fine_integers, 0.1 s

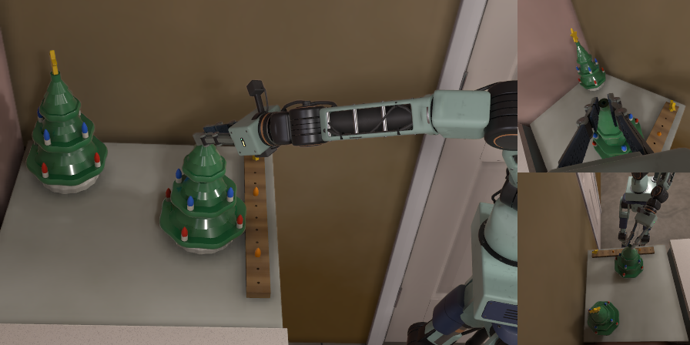R 694 3 290, 74 -39 -55, -47 -88 0, 21. Camera 434 1155 1269, 9 -73 -67, -98 -18 6
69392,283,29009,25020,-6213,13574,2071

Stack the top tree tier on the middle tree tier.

69397,236,28513,25018,-6194,13582,0
